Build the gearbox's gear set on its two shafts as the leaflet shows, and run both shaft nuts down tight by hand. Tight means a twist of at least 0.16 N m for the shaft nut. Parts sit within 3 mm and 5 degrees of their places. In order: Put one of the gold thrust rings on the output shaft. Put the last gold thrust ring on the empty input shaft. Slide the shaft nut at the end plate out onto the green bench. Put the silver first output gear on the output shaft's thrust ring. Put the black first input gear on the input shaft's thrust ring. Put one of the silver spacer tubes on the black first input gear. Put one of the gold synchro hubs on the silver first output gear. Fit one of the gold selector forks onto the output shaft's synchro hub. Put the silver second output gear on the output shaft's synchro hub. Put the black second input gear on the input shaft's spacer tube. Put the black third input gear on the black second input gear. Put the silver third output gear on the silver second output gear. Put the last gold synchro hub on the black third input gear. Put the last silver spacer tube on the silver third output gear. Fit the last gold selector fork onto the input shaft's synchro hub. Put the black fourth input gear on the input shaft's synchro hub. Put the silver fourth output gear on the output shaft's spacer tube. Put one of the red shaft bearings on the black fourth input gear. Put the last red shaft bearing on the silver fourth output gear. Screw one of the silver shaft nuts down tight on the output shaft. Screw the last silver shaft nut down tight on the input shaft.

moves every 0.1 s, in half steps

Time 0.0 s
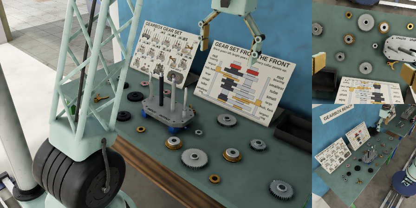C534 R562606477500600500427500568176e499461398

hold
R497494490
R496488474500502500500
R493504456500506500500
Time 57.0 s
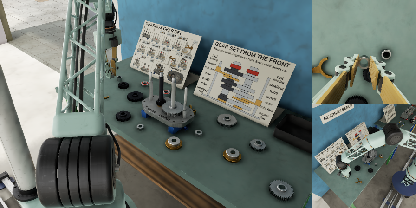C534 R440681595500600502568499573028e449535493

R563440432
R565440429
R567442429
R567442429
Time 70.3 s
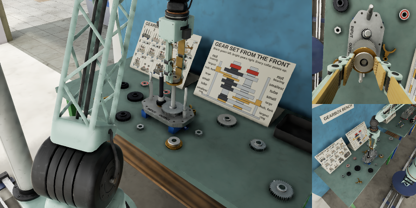C534 R520642512500600500568500573050e492475432

R500548500
R500564500
R500576500502500498500
R500582500
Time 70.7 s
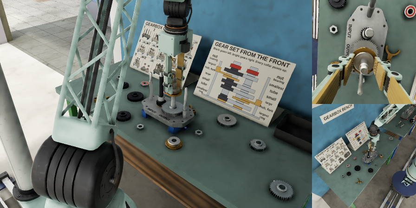C534 R520657512500600500568500573049e494480440

R500578500500500500500
R500566500
R500548500
R500530500
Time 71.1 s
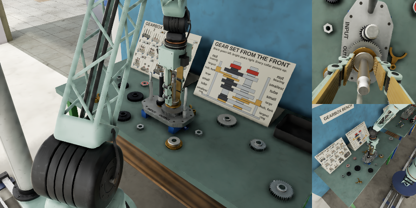C534 R520670513500600500568500573050e497488449

R500518500
R500504500
R500500500
hold
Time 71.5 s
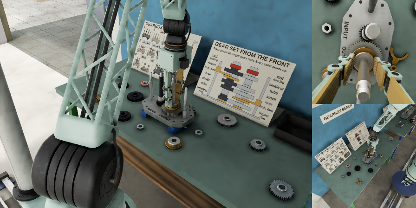C534 R520672513500600500568500573049e498489451

hold
R500502500500500500515
R500502500500500500514
hold
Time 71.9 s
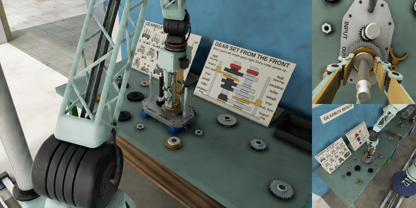C534 R520672513500600500568500573056e498489451

hold
hold
hold
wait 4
R500478500500492500500
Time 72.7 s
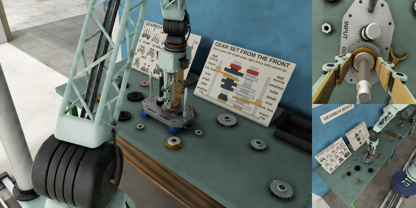C534 R520672513500600500568500573064e498489451

R500454500500484500500
R500424498500476500500
R500406502498470500500
R496396502498464500500
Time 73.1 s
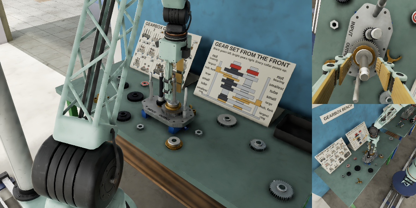C534 R520658512500600501555499583064e495482442

R486398507498462500478
R471412512498460500500
R453430521498460500500
R432454531498460500500
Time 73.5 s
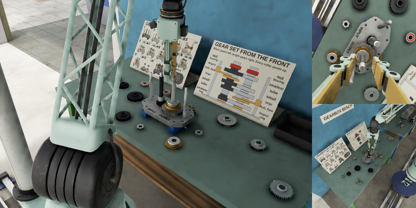C534 R514639515501600501529499596042e488474432

R414474538498460500500
R403496543498462502500
R397510543498462502500
R397524545500460502500
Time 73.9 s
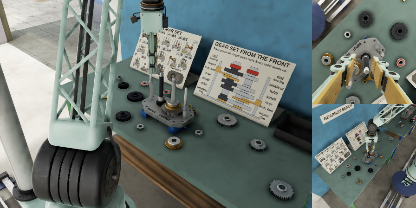C534 R495636523501600500501500600042e478475436

R397536545500460502500
R405546543500462504500
R407556540502462504500
R408564538502462504500
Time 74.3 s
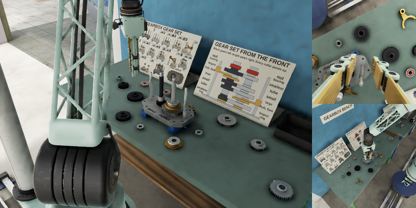C534 R474645532502600499473502596042e468481446

R408566538502460504500
R413568540502462504500
R412566538502462504500
R412566538504462504500
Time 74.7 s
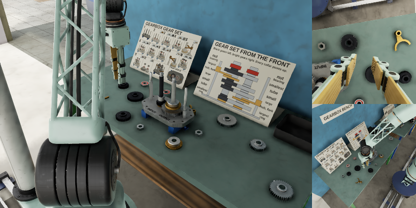C534 R456659540501600498447502585042e458491458

R411568540504462504500
R412566538502462504500
R414566538502462504500
R418566536504464502500
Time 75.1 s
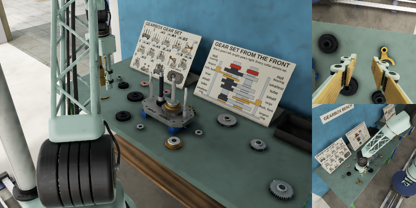C534 R437673548501600498425502566042e447502469

R424566531504466502500
R442558524504470504500
R461550519502476504500
R479536509502484504500
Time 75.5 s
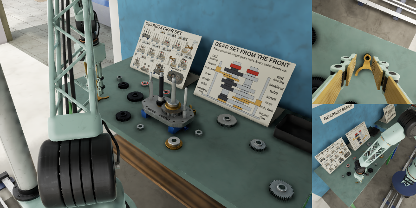C534 R425685553501600499412502548042e438513477

R490526505502490504500
R498512502504496502500
hold
hold
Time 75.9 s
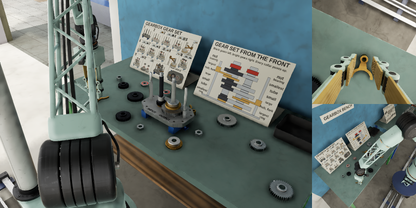C534 R423688554501600500410501544042e437515478

hold
R500518498
R500534498
R500538500
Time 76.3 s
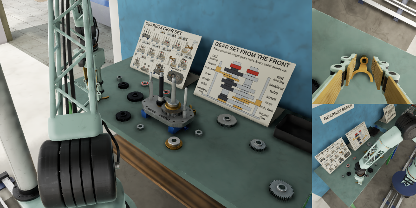C534 R423692554500600500410500544042e437517480

R500526500
R500510500
R500504500
hold
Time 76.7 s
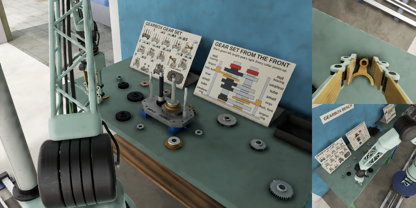C534 R423695554500600500410500544042e437519481

R500500500500500500469
hold
hold
hold
hold
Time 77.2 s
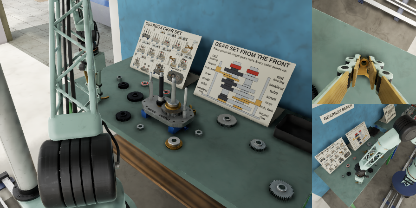C534 R423695554500600500410500544021e437519481

hold
hold
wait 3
R504480498500496500500
R510460495500490500500
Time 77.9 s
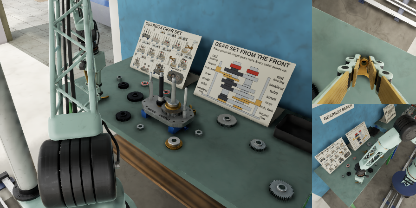C534 R424693554500600500409500542021e437518481

R525436488500482502500
R543426479498476500500
R562424470498474500500
R574430465498476500500
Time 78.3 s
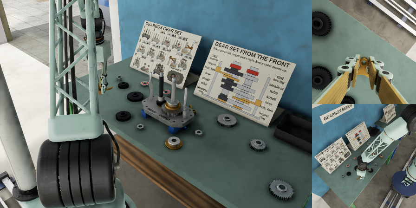C534 R434678549500600502404499526021e444506472

R582436462498474500500
R583436460496474498500
R583438460496474496500
R583440460496476496500
